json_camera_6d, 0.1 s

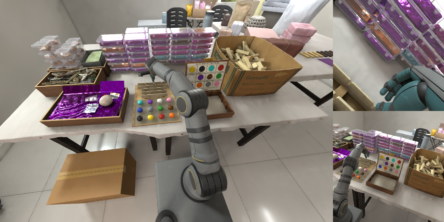R -92 -221 775, -1 53 85, -10 -85 52, 12, tips 13 27 105, 20 52 105, 5 51 105. Base. Camera 525, 0 -62 -78
{"arm": {"position": [-0.092, -0.221, 0.775], "rotation": [-0.995, 0.075, -0.060, -0.095, -0.847, 0.523], "gripper": 0.012, "thumb": [0.013, 0.027, 0.105], "index": [0.020, 0.052, 0.105], "middle": [0.005, 0.051, 0.105]}, "base": [0.000, 0.000, 0.000]}

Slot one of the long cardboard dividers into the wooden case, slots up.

{"arm": {"position": [-0.092, -0.208, 0.791], "rotation": [-0.995, 0.073, -0.063, -0.095, -0.847, 0.523], "gripper": 0.010, "thumb": [0.013, 0.029, 0.105], "index": [0.020, 0.050, 0.105], "middle": [0.005, 0.050, 0.105]}, "base": [0.000, 0.000, 0.000]}
